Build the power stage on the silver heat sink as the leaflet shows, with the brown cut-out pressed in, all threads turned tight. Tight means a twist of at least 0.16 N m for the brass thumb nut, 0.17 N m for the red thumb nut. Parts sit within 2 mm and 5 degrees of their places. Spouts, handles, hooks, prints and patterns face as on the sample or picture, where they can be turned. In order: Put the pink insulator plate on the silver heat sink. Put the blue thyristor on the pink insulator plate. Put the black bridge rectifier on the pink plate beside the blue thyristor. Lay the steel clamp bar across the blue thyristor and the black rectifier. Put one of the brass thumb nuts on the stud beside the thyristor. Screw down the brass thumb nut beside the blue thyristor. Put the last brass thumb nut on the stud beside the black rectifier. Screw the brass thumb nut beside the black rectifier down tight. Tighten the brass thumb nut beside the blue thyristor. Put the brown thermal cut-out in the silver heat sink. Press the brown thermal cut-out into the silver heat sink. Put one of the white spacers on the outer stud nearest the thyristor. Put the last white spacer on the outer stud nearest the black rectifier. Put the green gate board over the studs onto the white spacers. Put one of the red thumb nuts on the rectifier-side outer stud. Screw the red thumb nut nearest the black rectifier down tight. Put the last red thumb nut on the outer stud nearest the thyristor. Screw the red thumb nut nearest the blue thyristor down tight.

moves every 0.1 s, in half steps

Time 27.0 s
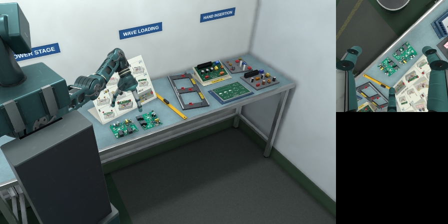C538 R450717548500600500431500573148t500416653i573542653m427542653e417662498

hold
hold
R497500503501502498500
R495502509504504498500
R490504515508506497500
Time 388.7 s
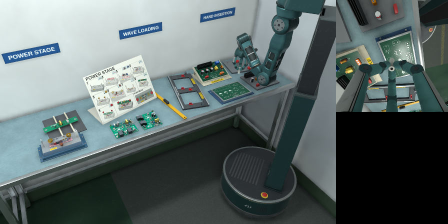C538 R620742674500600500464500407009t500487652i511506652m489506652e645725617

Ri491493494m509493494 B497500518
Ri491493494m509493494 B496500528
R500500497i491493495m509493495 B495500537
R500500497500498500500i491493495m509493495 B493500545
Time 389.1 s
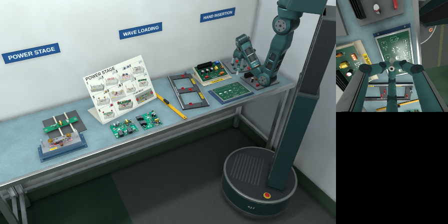C538 R616742669500600500471500404009t500487652i510506652m490506652e646725615

R498500499i491493495m509493495 B492500553
Ri491492494m509493494 B491500560
Ri491492494m509493494 B490499567
Ri491492494m509493494 B489499571
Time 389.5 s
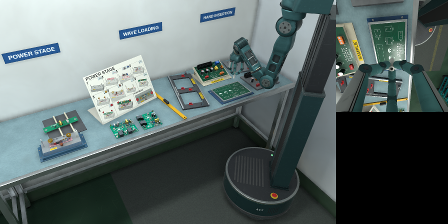C538 R608742657500600500489500401009t500487652i511506652m490506652e647725609

Ri491492495m509493495 B489499575
Ri491492495m509493495 B489499577
Ri491492495m509493495 B488499581
Ri491492494m509492494 B488499582
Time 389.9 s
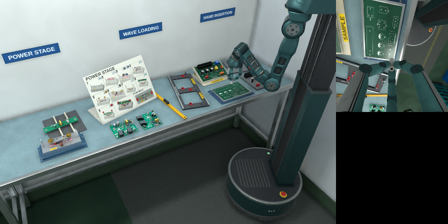C538 R601742640500600500513500401009t500487652i511506652m489506652e651725602

Ri491492494m509492494 B488499582
R501500498i491492494m509492494 B488499580
Rt500509495i492492494m509492494 B488499577
Ri492492494m508492494 B489499574
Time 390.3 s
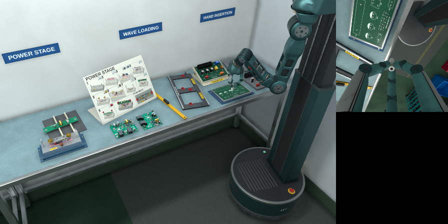C538 R599742621500600500536500407009t500487652i510506652m489506652e657725596

Ri492492495m508492495 B490499570
Ri492492495m508492495 B491499565
R499500502i492492495m508492495 B491499558
Ri491492494m509492495 B492499551
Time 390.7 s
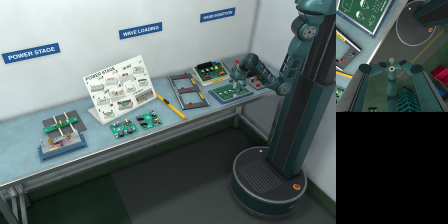C538 R601742605500600500554500416009t500487652i511506652m489506652e662725592

Ri491492494m509492495 B494499543
Ri491492495m509492495 B495499535
Ri491492494m509492494 B496500526
Ri491492494m509492494 B498500516
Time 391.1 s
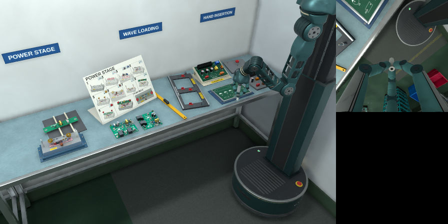C538 R603742597500600500563500422009t500487652i511506652m489506652e665725591

R499500502i491492494m508492494
Ri492492494m508492494 B502500501
Ri492492495m508492495 B507500498
R500500500i492492495m508492495 B513500497
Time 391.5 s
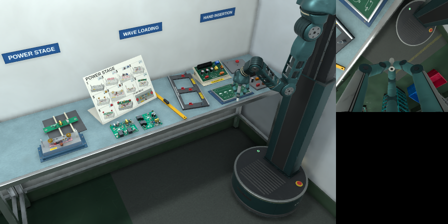C538 R602742596500600500563500423009t500487652i511506652m489506652e664725590

Ri492492495m508492495 B519500496
Ri491492495m508492495 B524500495
Ri491492495m508492495 B530500494
Ri491492495m508492495 B535500492
